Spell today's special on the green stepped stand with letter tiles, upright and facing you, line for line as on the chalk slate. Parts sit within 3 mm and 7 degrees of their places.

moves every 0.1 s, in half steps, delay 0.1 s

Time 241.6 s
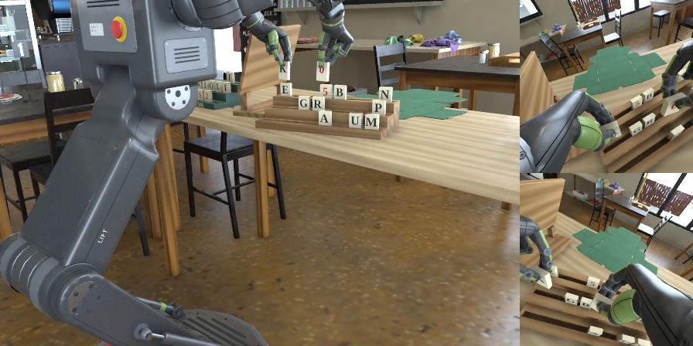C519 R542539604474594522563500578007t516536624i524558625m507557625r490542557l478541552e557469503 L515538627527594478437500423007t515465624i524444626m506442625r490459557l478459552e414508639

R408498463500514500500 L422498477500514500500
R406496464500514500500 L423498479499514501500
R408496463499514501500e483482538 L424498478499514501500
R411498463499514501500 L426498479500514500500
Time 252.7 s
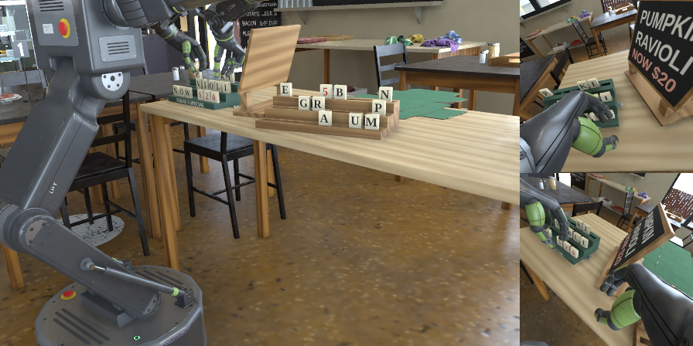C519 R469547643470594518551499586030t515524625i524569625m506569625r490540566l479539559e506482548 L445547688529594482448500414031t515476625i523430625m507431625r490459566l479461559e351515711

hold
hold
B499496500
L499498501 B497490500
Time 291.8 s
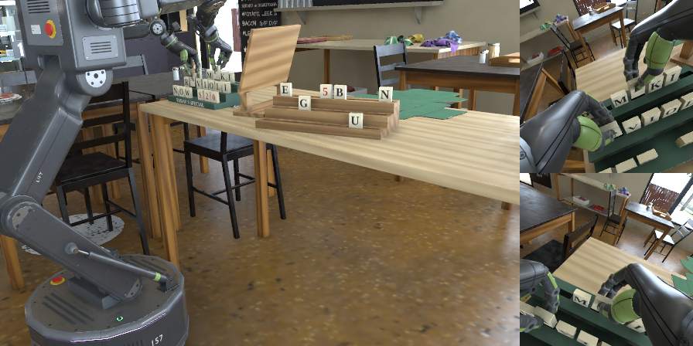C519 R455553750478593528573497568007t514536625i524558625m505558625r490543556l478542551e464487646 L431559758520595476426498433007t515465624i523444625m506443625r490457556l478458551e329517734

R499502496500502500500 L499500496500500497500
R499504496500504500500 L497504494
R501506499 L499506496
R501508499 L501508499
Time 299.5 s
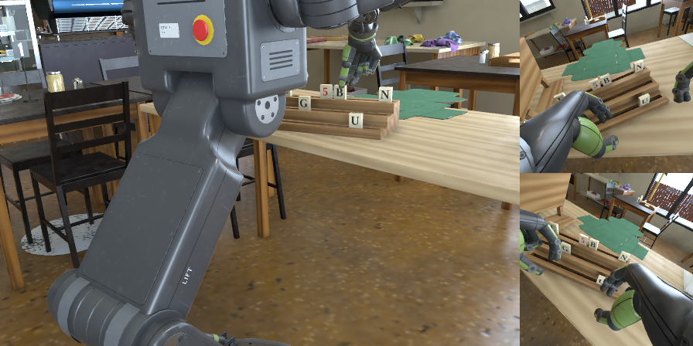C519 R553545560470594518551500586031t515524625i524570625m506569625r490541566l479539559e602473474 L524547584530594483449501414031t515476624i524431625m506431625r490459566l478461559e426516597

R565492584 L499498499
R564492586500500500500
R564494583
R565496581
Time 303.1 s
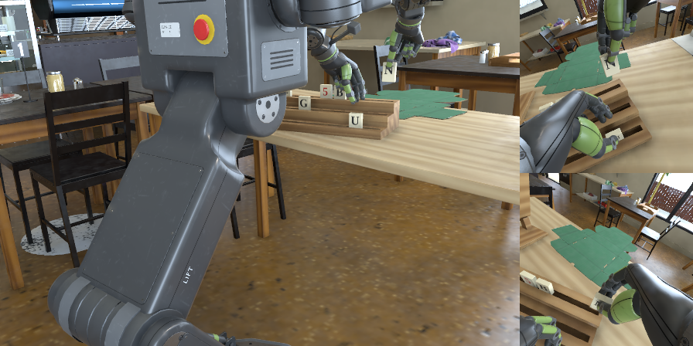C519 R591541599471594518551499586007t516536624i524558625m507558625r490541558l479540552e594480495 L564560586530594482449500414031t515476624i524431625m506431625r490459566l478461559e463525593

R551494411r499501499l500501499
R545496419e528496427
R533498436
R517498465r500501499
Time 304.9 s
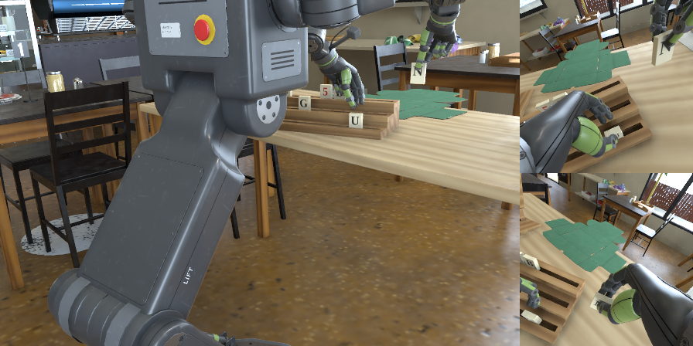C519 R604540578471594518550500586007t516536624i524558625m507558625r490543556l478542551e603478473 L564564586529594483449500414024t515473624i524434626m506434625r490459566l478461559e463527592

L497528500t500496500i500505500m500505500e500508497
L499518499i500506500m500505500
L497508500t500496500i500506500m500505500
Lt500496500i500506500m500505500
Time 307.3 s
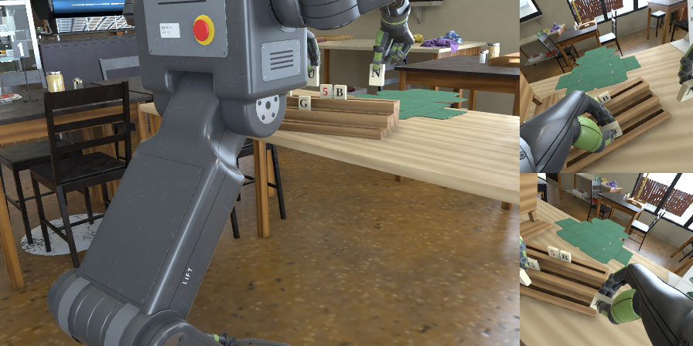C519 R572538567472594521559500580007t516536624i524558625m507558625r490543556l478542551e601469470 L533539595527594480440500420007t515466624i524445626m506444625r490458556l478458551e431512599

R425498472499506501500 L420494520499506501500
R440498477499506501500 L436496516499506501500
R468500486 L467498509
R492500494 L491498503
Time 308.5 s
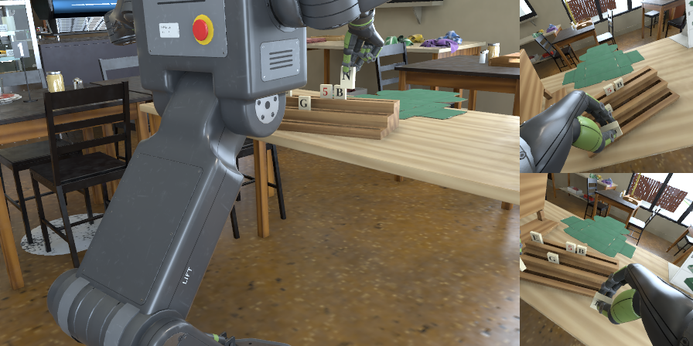C519 R554538561473594522564500577007t516536624i524558625m507558625r490543556l478542551e599467476 L514538600526594478436500423007t515466624i524445626m506444625r490458556l478458551e410508593

B501520498
B501525497
B501530497
B502535496
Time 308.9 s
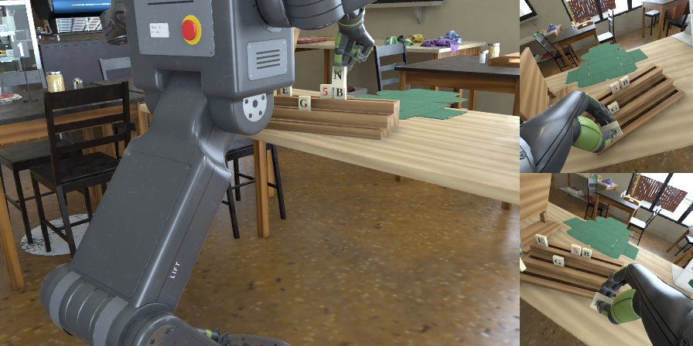C519 R550538565473594522564501576007t516536624i524558625m507558625r490543556l478542551e592468481 L509538605525594478435500424007t515466624i524445626m506444625r490458556l478458551e405508600

B502539495
B502542495
B503546495
B503550494
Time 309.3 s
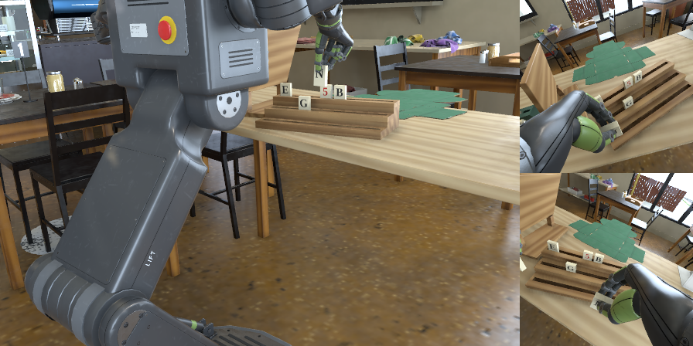C519 R537538577474594522566501575007t516536624i524558625m507558625r490543556l478542551e580468490 L498538617525594478434500425007t515466624i524445626m506444625r490458556l478458551e394508612

B503553493
B503555493
B503558494
B503561493
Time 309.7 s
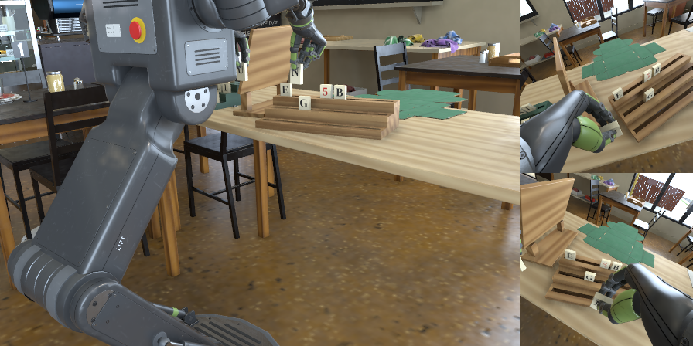C519 R522538591474594523567500574007t516536624i524558625m507558625r490543556l478542551e563468504 L484538632525594477433500426007t515466624i524445626m506444625r490458556l478458551e380508629

B503563493
Lt503481493r500499500 B503563492
B503564492
B504565492
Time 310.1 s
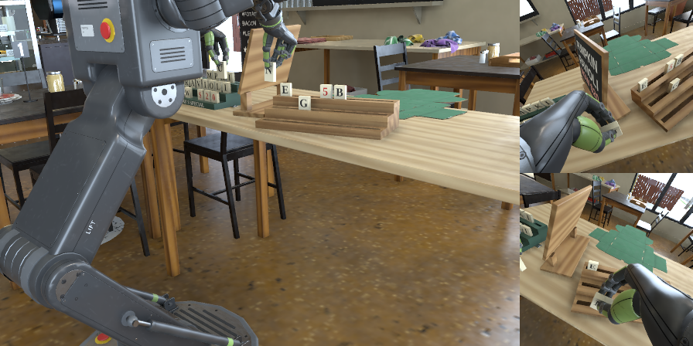C519 R507538607475594523568500573007t516536624i524558625m507558625r490543556l478542551e544468521 L469538648524594477431500427007t515466624i524445626m506444625r490458556l478458551e363508650

B504565493
B503565493
B503564493
B504563492
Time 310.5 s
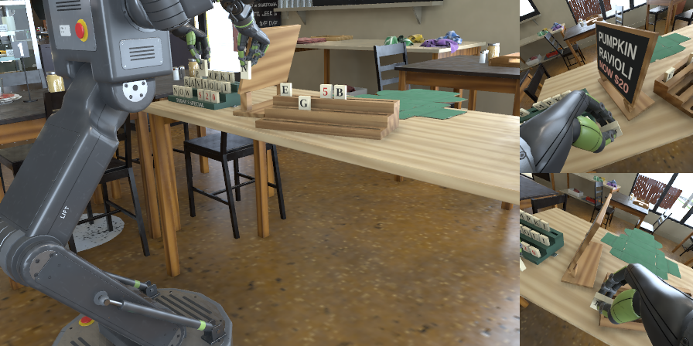C519 R487538628475594524570501571007t516536624i524558625m507558625r490543556l478542551e524468539 L450538670524594476429500429007t515466624i524444626m506444625r490457556l478458551e346508672

B504561492
B503559493
B503557494
B503554494
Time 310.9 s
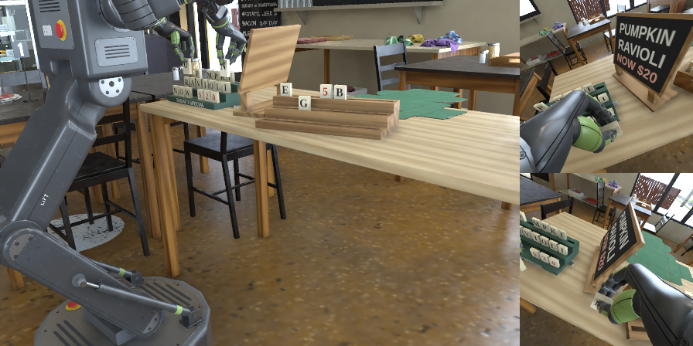C519 R470538646476594524572501569007t516536624i524558625m507558625r490543556l478542551e505468556 L434538690523594475428500431007t515466624i524444626m506444625r490457556l478458551e330508694

B502551494
B502548494
B502544495
B502540495
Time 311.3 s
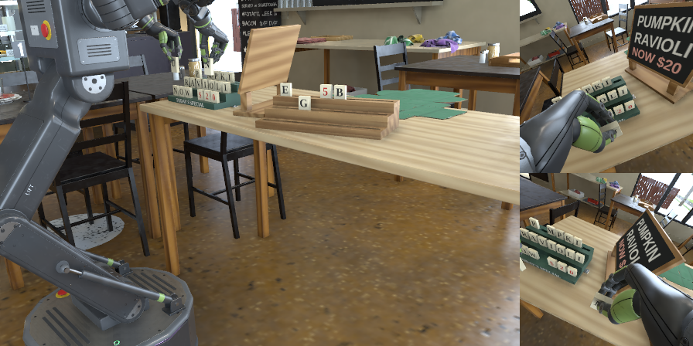C519 R456538662476594525573500568007t516536624i524558625m507558625r490543556l478542551e490468571 L421538706523594475427500432007t515466624i524444626m506444625r490457556l478458551e318508712

B502536496
B502532496
B502527497
B501522497
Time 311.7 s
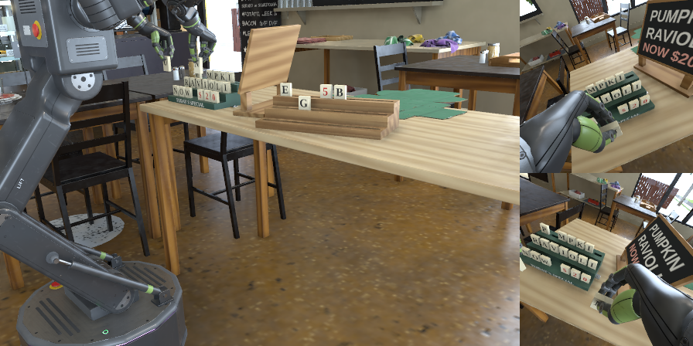C519 R447538673477594525574500567007t516536624i524558625m507558625r490543556l478542551e479468582 L412538718522594475426500433007t515466624i524444626m506444625r490457556l478458551e309508725

B500517498
Rt502517494m498489495 B500513498
B501507499
hold
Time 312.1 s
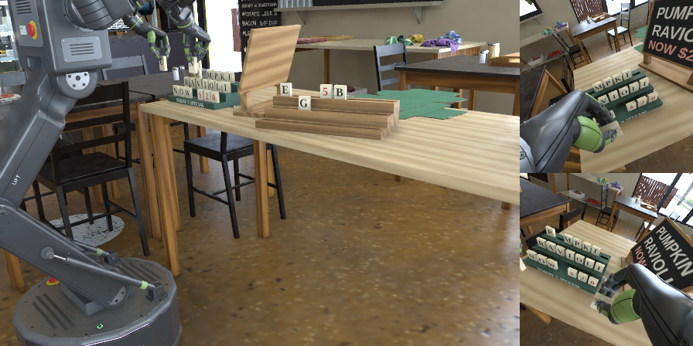C519 R442538679477594525575500567007t516536624i524558625m507558625r490543556l478542551e474468587 L408538723522594474425500434007t515466624i524444626m506444625r490457556l478458551e305508732

Rt502518494m500491496
hold
hold
Lm500508497
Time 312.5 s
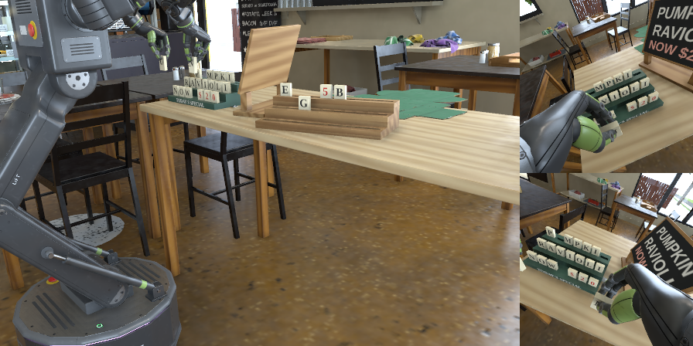C519 R442538679477594525575501566007t516536625i524558625m506557625r490543556l478542551e474468588 L408538723522594475425500434007t515466624i524444626m506444625r490457556l478458551e304508732

hold
hold
hold
R515498516 L515498516
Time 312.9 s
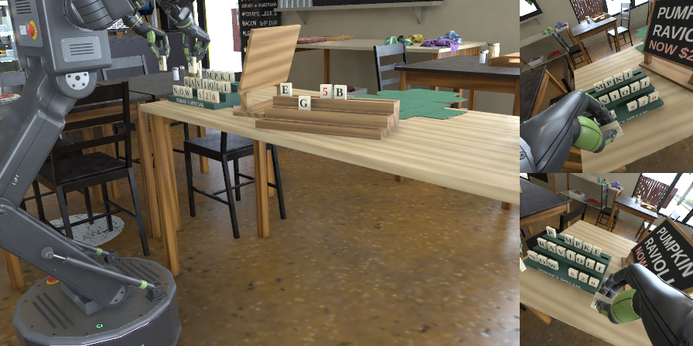C519 R442538679477594525575500567007t516536625i524558625m506557625r490543556l478542551e473467588 L407538724522594474425500434007t515466624i524444626m506443626r490457556l478458551e304508732

R533498538 L530498535
R546498558501498499500 L545498554501498501500
R556498571 L553498566
R558500574503498500500e491508544 L557498570503498500500
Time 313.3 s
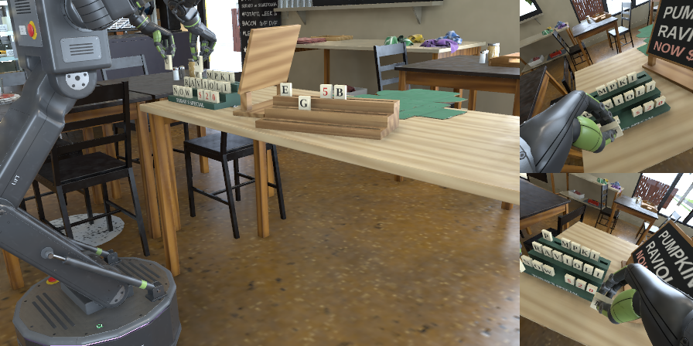C519 R447538685477594525575500567007t516536625i524558625m506557625r490543556l478542551e473469592 L412538729522594474425500434007t515466624i524444626m506443626r490457556l478458551e310509733

R560500573503498500500 L556498568
R560498573501498499500 L554498570
R558500571501498499500 L554498570504498499500
R558504574504498499500 L556500568
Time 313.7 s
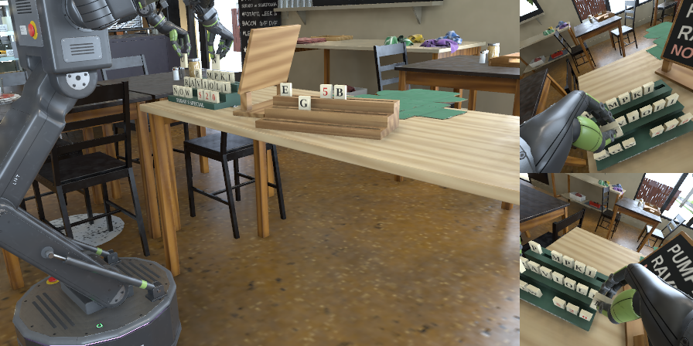C519 R461539704477594526573500568007t516536625i524558625m506557625r490543556l478542551e471471602 L426539747522594475426499433007t515466624i524444626m506443626r490457556l478458551e323511735

R557508573 L556502568e572490498
R552514564501498499500 L550506563503498500500
R542522551501498499500 L542512551
R524538529t501518494 L525532526
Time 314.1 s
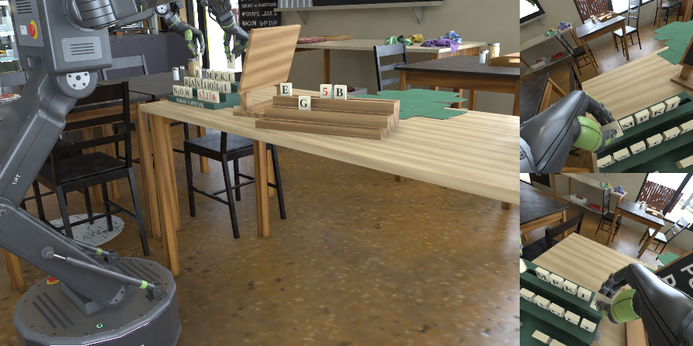C519 R474541720477594526572499569007t516536625i524558625m506557625r490543556l478542551e467479614 L438540763522595477427500432007t515466624i524444626m506443626r490457556l478458551e338509734

R507552507 L507548507
R499548496 L497546497
R499532496 L499532496
R499516496 L499516496501498499500
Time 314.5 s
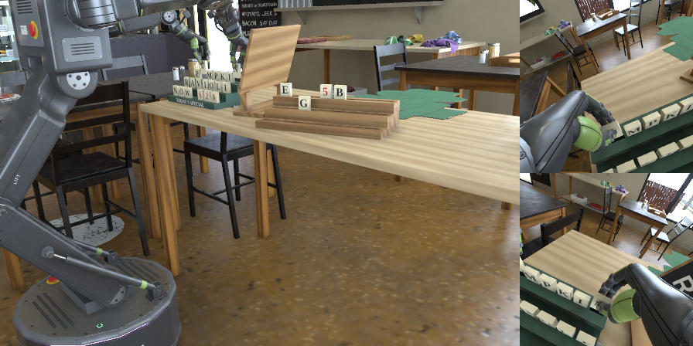C519 R477551725477594527572498570007t516536625i524558625m506557625r490543556l478542551e466487619 L441549767522595477427501432007t515466624i524444626m506443626r490457556l478458551e342513733

Lm499509495
hold
hold
hold
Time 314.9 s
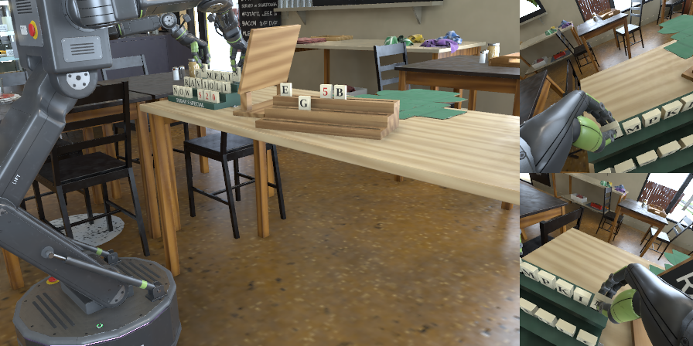C519 R477553725477594527572498570007t516536625i524558625m506557625r490543556l478542551e466488619 L441552767523595478427501431007t516466624i524444626m506444625r490457556l478458551e342514733

R502498496
hold
hold
R500496494
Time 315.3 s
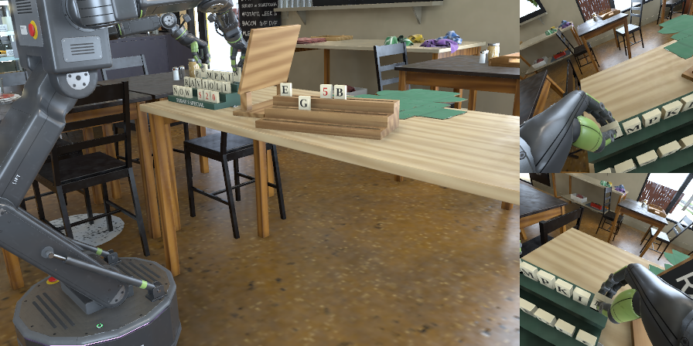C519 R477553725477594527572498570007t516536625i524558625m506557625r490543556l478542551e466488619 L441552767523595478427501431007t516466624i524444626m506444625r490457556l478458551e342514733

Rt500518493
hold
R497498497
R497502497500500497500 L499502499499502499500
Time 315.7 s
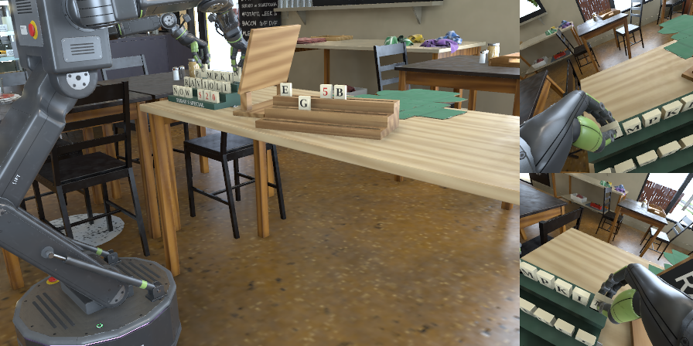C519 R477553724477594527572498570007t515536625i524558625m506557625r490543556l478542551e466488619 L441552767523595478427501431007t516466624i524444626m506444625r490457556l478458551e342514733

R497504497 L496506498497504494500
R499506499500498497500 L497508500
R501508499 L500508500
R501508499500500500500 L503508497
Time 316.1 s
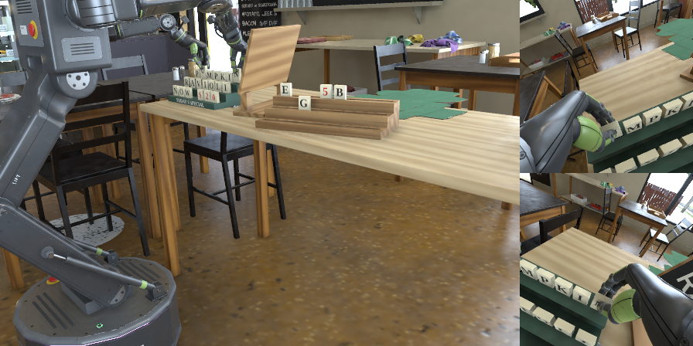C519 R477555725478594527571496570007t515536624i524558625m506557625r490543556l478542551e466489620 L441553768525594476426502432007t516466624i524444626m506444625r490457556l478458551e341516732

R500508497 L502508496
R499508496 L499508496
R499508496 L499508496
hold
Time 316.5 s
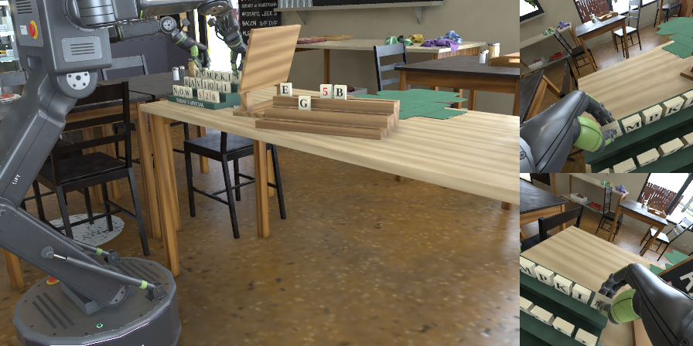C519 R477557725478594526571497570007t515536624i524558625m506557625r490543556l478542551e466490620 L441556767525594476426502432007t516466624i524444626m506444625r490457556l478458551e341517732

R497500497
hold
hold
hold
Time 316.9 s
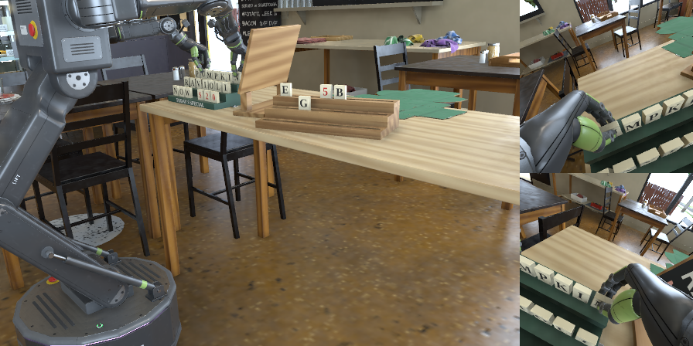C519 R477558725478594526571497570007t515536624i524558625m506557625r490543556l478542551e466490620 L441556767525594476426502432007t516466624i524444626m506444625r490457556l478458551e341517732

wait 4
R499500496t500509497i499496499m500495498 L500500497t502491497i499506498m500504498
Rt501500500i500499500m500499500 L500502497t499500500i500501500m500501500
R500494497t500498500i500502500m500502500 L499496496t500502500i500498500m500498500
R500486497t500496500i500504500m500504500 L499484496t500504500i500496500m500496500
R499472496t499490499i500511499m500511499r500499502l500499501 L500468497t500509499i501487499m500488499r500501502l500501501
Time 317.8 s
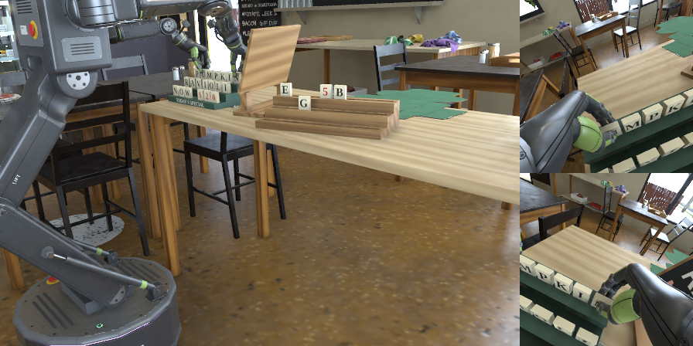C519 R477558725478594526571497570009t516534625i524559625m506558626r490543556l478542551e466490620 L441557767525594476426502432009t515467624i524444626m506443626r490457556l478458551e341517732

R496458493t499490500i500511500m500511500r500499504l500499504 L497456494t500510500i500486499m500488500r500501504l501503503
R486444483t500493500i500507500m500508500l500499503e503458489 L485446484t500505500i499491499m500492500l501502505
R471438472499502501500m500502500r500499506l501499505e505446476 L467440471499500501500i499497500r500501506
R455444457r500499505l500500503 L451448456t500499500r500501505l500500502
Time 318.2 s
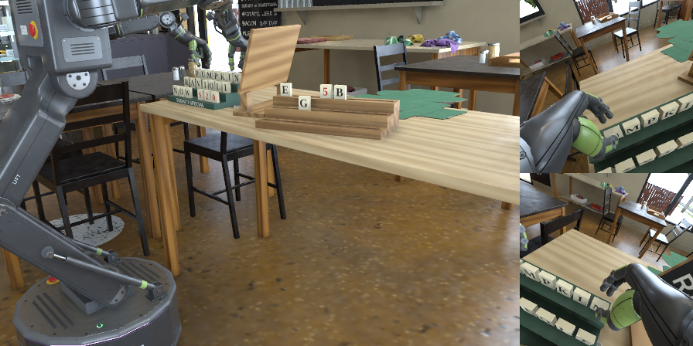C519 R476550723478594527571497570030t515524625i524570625m506569625r490542560l478541554e466484618 L440549766525594476426502432031t515477624i524430625m506431625r490458560l479461554e339514733

R441456446499502501500i500499500r500499505l500500503 L438462446r500501504l500500502e432484509
R434472438499502501500r500500502l500500502 L431476438r500500502
R433480437499502501500r500500502 L433480437499502501500r500500502l500500502
R433486437499502501500 L433486437
